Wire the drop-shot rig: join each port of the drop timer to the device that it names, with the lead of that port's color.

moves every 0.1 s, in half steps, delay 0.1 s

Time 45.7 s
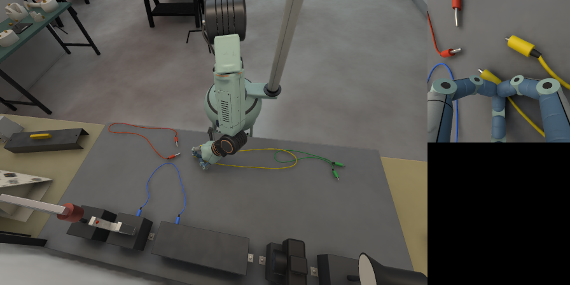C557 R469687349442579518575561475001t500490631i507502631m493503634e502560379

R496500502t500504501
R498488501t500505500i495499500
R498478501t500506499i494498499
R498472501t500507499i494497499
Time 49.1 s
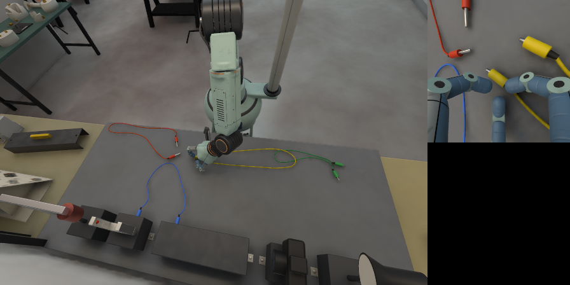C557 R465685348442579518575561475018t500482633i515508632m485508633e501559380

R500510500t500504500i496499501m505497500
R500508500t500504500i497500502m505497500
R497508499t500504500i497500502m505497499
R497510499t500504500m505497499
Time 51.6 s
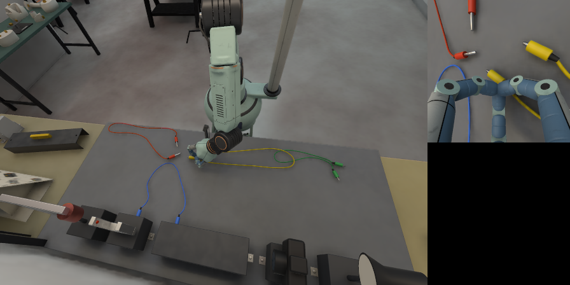C557 R465681349442579518575561475000t500491633i506502633m494503634e501557384

R501472506
R500480504
Rt500503498
Rm504497497
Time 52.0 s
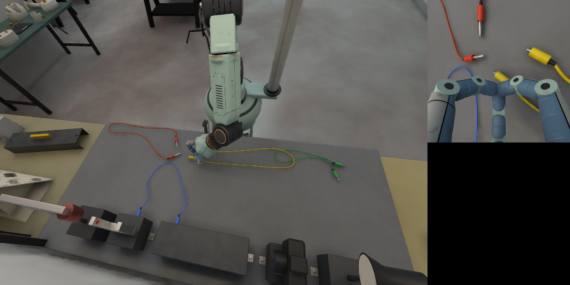C557 R465676350442579518576561475000t500491633i506502633m494503634e501554389

hold
Rt500502498i497499498
R501502497t500500498i500500498m501499497
R502504495t500493500i507504500m493503499
R504506494t500487500i514508500m486507499
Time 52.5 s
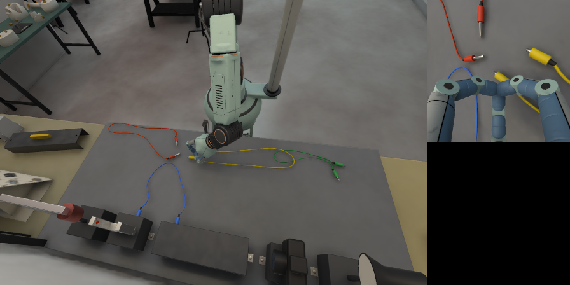C557 R465676350442579518575561475000t500491633i507502633m494503633e501554389

R505506496t500487500i514509500m486508500
R504508494i509506500
R504508494
R504506494m499501500
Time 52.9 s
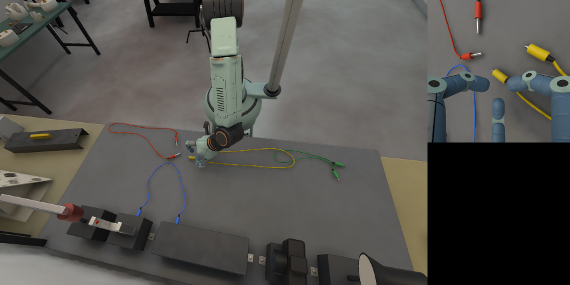C557 R466677349442579518575561475029t500477633i520510632m481510632e501555387

R504506494
R504506494
R504506494t500501500i499500500m501500500
R503506497
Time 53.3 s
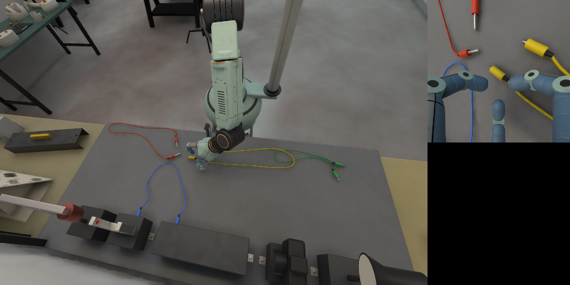C557 R467679348442579518575561475031t500476632i521511632m479511632e502556385

hold
hold
R487510505502488504500
R475522513502476506500t500505500i496498500m504498500
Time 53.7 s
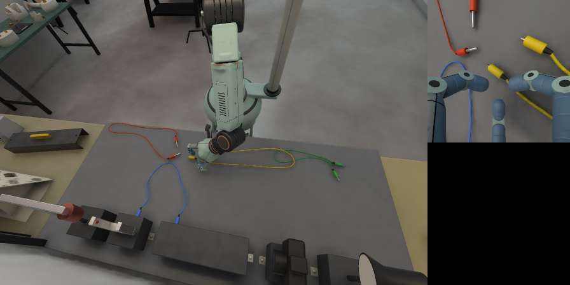C557 R467679347442579518575561475030t500477632i520511632m480511632e502557384

R476526510502482504500
R484524504i496498500m504498500
R492522501t500503500i496498500m504498500
R496516502t500503500i496498500m504498500
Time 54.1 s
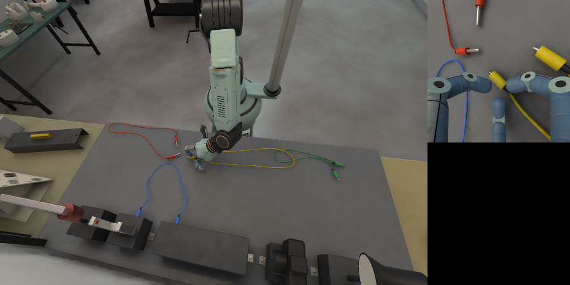C557 R462684349438578512576563485022t500482632i517509632m483510632e501558382

R498510501t500504500i496498500m504497500
R500510500t500504500i496498500m504498500
R499510498t500504500i496499501m504498500
R497512499t500499500i500502501m505499500
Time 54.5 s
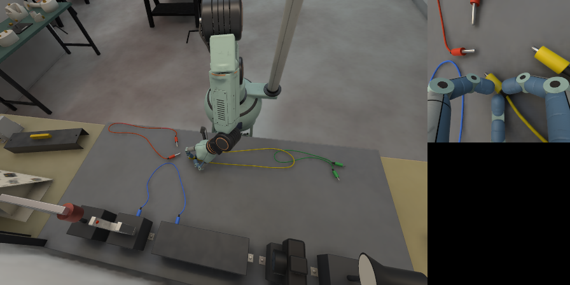C557 R462687349438578512576563485012t500486633i513505632m487505632e500559380

Rm505499500
R496514500t500504498i494500497m505499497
hold
hold
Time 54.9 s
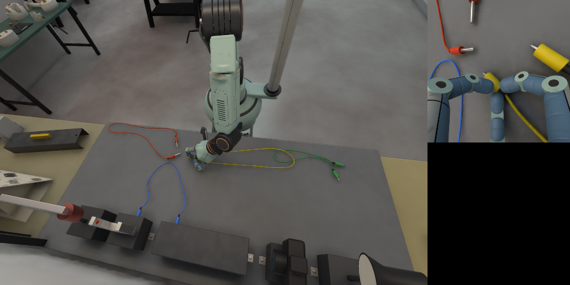C557 R462687349438578512576563485011t500484633i514503632m490503633e500560380

hold
hold
hold
R496510502
R496506502
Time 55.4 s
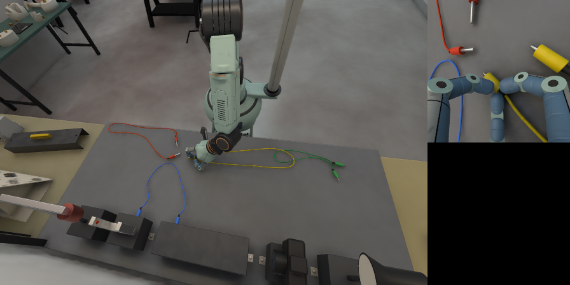C557 R462687349438578512576563485011t500485632i513503631m489504632e500560380

R496504500
R496502500
R498500501
R498498501
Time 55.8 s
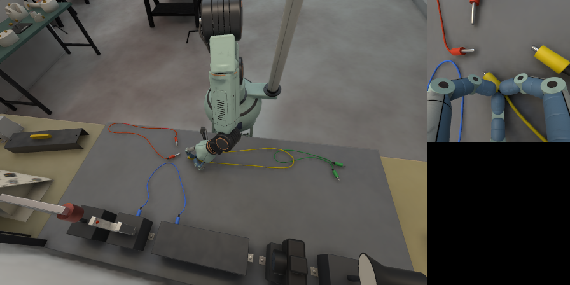C557 R462687349438578512576563485007t500488631i511504631m490504631e500560380

Ri496498497m504498497
Ri495497497m505498497
Ri494497496m506497496
Rt500502499i493497495
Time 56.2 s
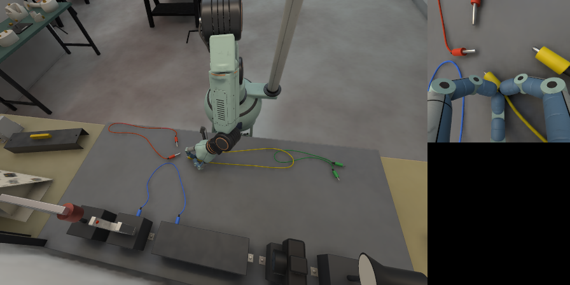C557 R462686349438578512576563485006t500488631i511504632m490504632e500559380

Ri493496495m507497495
R500496500t500503498i492496494m508497494
R500490500m509497494
R500486500t500503499i490496493m509496493
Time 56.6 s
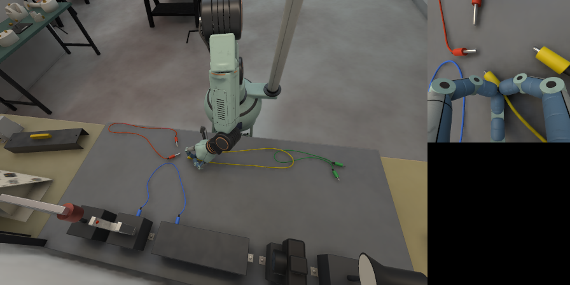C557 R462686349438578512576563485004t500490630i510503631m491503631e500559381

R500482500t500505499i489497494m510496494
R500476500t500505498i489497493m511496493
R500470500t500505498i488496492m512496492
R500466500t500506497i487495491m513495491
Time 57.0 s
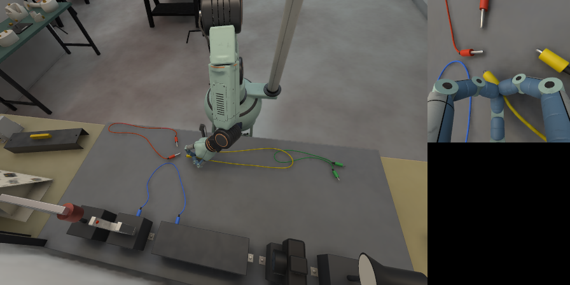C557 R462681349438578512576563485002t500492629i510503632m491503632e501557384

R500468500i486495490m514494490
R500480500t500507496i485494489m515494489
Ri484494488m516493488
Rt500508495i483493487m516492487
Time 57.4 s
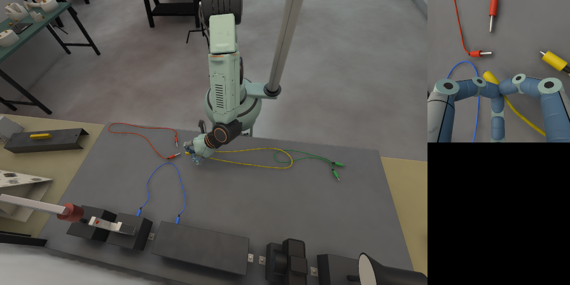C557 R462676349438578512576563485001t500493630i509503632m491503632e501554389

R500500500
hold
Rt500509495i483493486m517492486
hold
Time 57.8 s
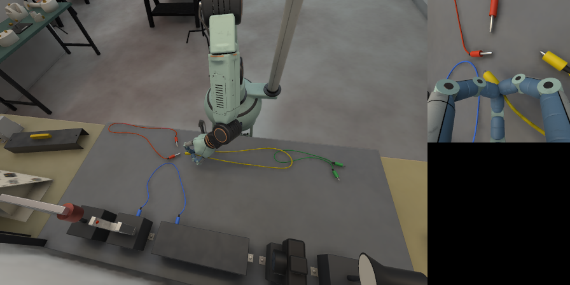C557 R462676349438578512576563485001t500493630i509503633m491503633e501554390

hold
hold
Rt500509494i482492485m518491485
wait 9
R485484495496500500500
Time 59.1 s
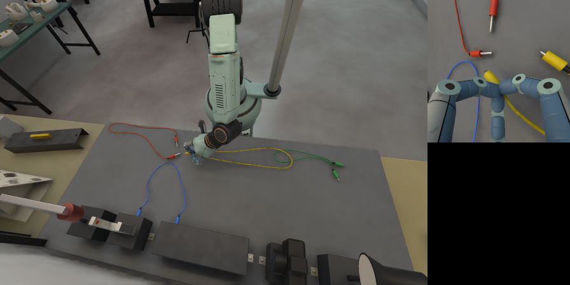C557 R462676349438578512576563485001t500494631i509503633m491503633e501554389

R467470490488500498500
R444470485487494495500
R425476477488486492500
R411482470491476493500t500510493i481491484m519490484
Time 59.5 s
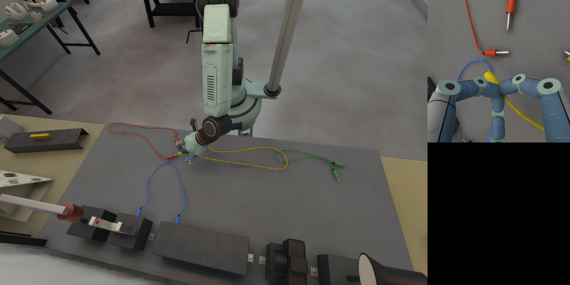C557 R453671346440580505579559483001t500494631i509503633m491503633e499552395

R410490471493468494500t500511491i479490481m521489481
R415494473494466496500t500513490i477489478m523488478
R424498474495464498500t500514489i476488477m524488477
R431500475497464499500
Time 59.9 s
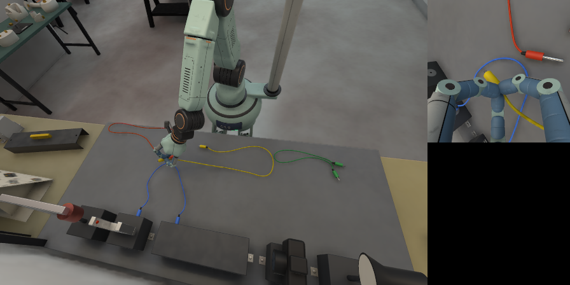C557 R434669339445583487584555498000t500494631i509503634m491503634e495551398

R435502475498464501500
R438502476499464503500
R440502477497464503500
R442502477497464503500
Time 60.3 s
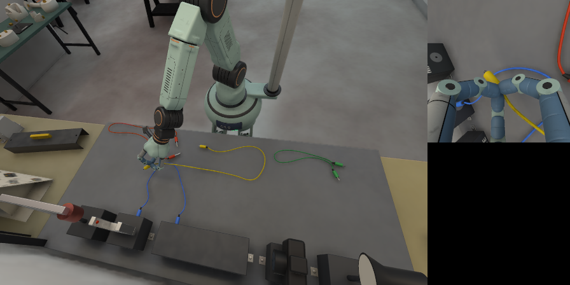C557 R420670333451582472581555520000t500494631i509503634m491503634e489552396

R444502476498464505500
R444504476498464505500
R447504477496466506500
R447502477497466508500
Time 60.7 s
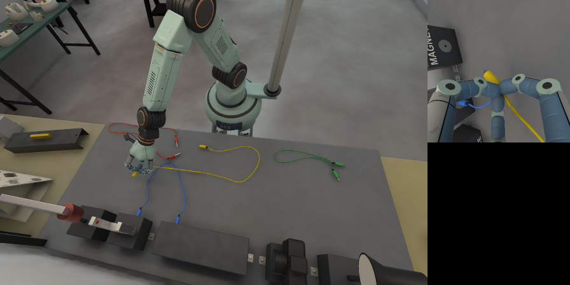C557 R408671327458580458571558540000t500494631i509503634m491503634e480556393

R446502475496464510500t500511491i479490481m521490481
R447506472495466509500t500510492i480491482m520490482
R447508472493466509500
R449510472494468511500
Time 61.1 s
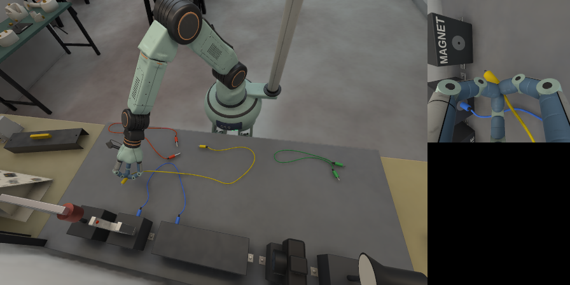C557 R397672321466576445554564555000t500494631i509503634m491503634e470561390

R448510470493468514500t500512491i478490480m522489480
R451512466493468514500i479490481m521490481
R453516466492468512500i478490480m522489480
R461516464492472512500t500514489i477489477m524488477
